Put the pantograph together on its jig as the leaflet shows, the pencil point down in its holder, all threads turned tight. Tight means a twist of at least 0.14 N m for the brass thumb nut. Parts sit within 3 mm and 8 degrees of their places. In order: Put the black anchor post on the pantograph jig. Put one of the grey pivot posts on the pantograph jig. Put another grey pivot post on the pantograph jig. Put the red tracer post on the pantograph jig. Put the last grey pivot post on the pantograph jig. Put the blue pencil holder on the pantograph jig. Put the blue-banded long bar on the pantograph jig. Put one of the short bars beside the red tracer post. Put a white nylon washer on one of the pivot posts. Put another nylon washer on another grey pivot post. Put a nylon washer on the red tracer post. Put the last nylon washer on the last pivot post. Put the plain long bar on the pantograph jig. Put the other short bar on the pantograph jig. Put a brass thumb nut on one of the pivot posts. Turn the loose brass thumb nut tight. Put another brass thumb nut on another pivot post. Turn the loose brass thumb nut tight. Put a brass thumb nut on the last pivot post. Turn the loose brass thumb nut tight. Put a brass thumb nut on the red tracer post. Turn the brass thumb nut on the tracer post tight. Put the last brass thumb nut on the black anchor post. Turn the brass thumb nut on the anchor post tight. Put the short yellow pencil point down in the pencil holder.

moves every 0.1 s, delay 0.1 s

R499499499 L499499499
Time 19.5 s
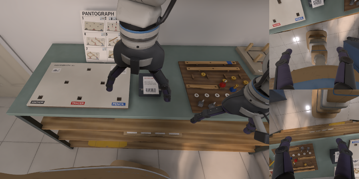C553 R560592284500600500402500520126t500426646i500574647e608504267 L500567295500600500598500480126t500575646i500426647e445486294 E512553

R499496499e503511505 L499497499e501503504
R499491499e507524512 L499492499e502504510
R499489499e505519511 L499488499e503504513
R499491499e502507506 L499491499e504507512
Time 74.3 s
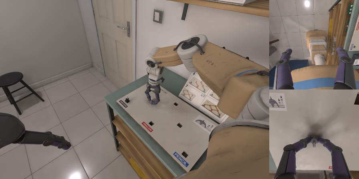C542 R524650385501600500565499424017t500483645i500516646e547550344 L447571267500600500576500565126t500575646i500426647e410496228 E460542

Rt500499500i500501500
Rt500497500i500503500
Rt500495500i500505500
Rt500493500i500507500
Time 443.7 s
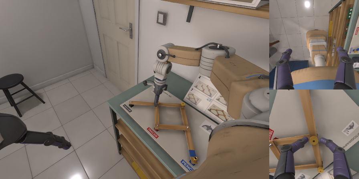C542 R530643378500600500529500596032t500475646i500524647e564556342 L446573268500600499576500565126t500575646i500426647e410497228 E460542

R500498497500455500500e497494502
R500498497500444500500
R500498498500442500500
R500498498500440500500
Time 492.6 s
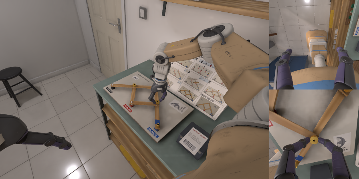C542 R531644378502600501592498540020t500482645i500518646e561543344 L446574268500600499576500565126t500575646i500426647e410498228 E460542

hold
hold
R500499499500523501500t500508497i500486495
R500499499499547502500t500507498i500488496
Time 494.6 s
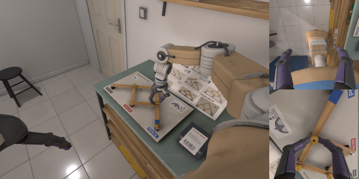C542 R531644378500600500401500490019t500481645i500518646e564555342 L446574268500600499576500565126t500575646i500426647e410498228 E460542

R500498498500557500500e497504500
R500498498500558500500e497499501
R500499499501558500500
R500499499501557500500e497500501
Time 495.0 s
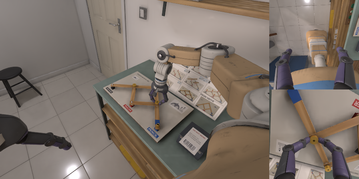C542 R531644378500600500425500566019t500481645i500518646e564555342 L446574268500600499576500565126t500575646i500426647e410498228 E460542

R500499498500558500500
R500498498500557500500e496501501
R500499498500558500500
R500498499501553500500e498501500
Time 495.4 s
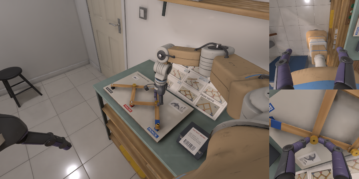C542 R531644378500600500499500600019t500481645i500518646e564556342 L446574268500600499576500565126t500575646i500426647e410498228 E460542

R500499498500535500500
R501499498500514500500
hold
hold
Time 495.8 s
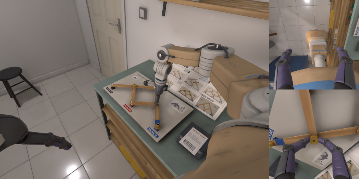C542 R531644378500600500530500596019t500481645i500518646e564556342 L446574268500600499576500565126t500575646i500426647e410498229 E460542

Rt500504499i500494498
Rt500501500i500498500
Rt500499500i500501500
Rt500497500i500503500
Rt500496500i500504500
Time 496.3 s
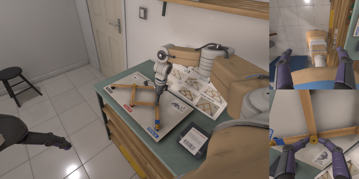C542 R531645378500600500529500596023t500479645i500519646e564556342 L446574268500600499576500565126t500575646i500426647e410498228 E460542

hold
Rt500499500i500504500
Rt500499500
R500498498500496500500
R499498498500477500500
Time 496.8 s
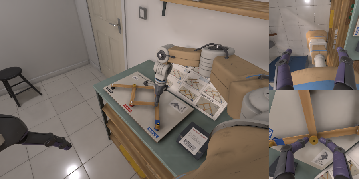C542 R531645378500600500529500596030t500476645i500523646e564556342 L446574268500600499576500565126t500575646i500426647e410498228 E460542

R499497498501456500500
R499497498501444501500
R500498497500441500500
R500498497500442500500
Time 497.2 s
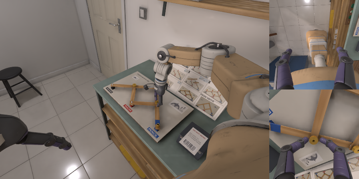C542 R531644378500600500467500594031t500476645i500524646e565555342 L446574268500600499576500565126t500575646i500426647e410498228 E460542

R500498498500441500500
R500498498500443500500e495492503
R500498499500442500500
R500497498500441499500
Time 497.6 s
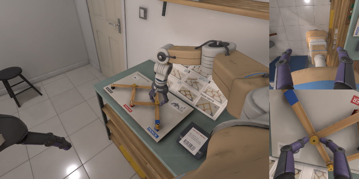C542 R531644378500600500407500537031t500476645i500524646e564551343 L446574268500600499576500565126t500575646i500426647e410498228 E460542

R500497498500442499500
R500498498500442500500
R500498498500442500500
R500498498500442500500
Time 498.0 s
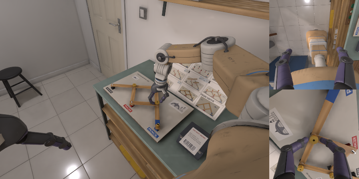C542 R531644378500600500410500456031t500476645i500524646e564549343 L446574268500600499576500565126t500575646i500426647e410498228 E460542

R499498498500441500500
R500498498500441500500e494492502
R500497498501442500500
R501497499501442500500
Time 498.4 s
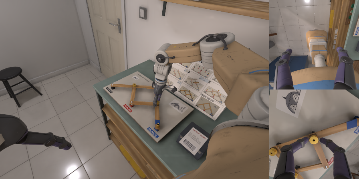C542 R531644378500600500474500403031t500476645i500524646e563546344 L446573268500600499576500565126t500575646i500426647e410498228 E460542

R501498498500442500500
R500498499500441500500
R500498498500442500500
R500498498500442500500
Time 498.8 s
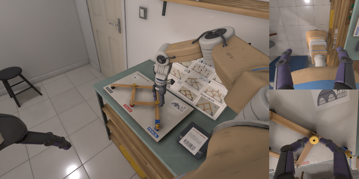C542 R531644378500600500555500417031t500476645i500524646e562543344 L446573268500600499576500565126t500575646i500426647e410497228 E460542

R500498498500442500500e496500500
R500497499501442500500
R501498499501441500500e498500501
R500498498500441500500e498503500
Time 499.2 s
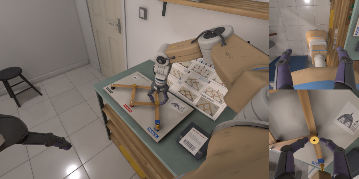C542 R531644378500600500599500485031t500476645i500524646e561543344 L446574268500600499576500565126t500575646i500426647e410498228 E460542

R500498498500444500500t500504500i500495500
R500498498500464500500
hold
R500498499500498500500t500504500i500496500
